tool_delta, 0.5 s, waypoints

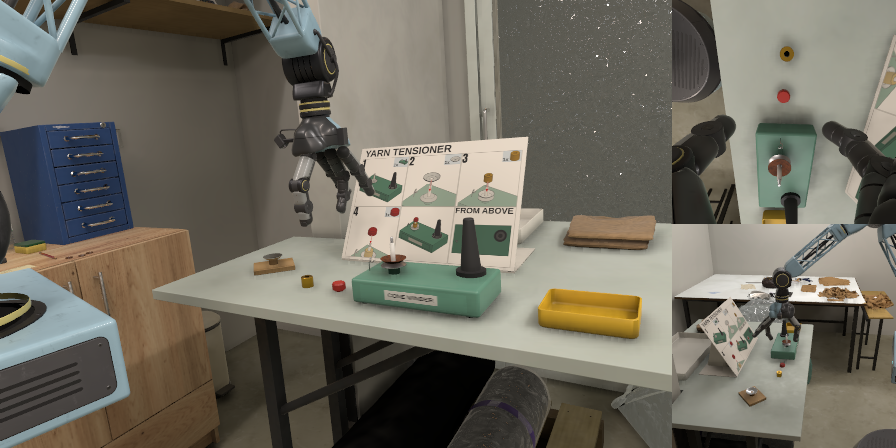R -36 148 952, 0 100 1, 57 -1 82, 94, tips 0 -65 176, 30 125 157, 0 53 178, -30 124 157. Camera 321, -2 19 98, 99 10 0

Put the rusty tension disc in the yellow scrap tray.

R435500500500500501472t500516499i500500500m500487489r500500500
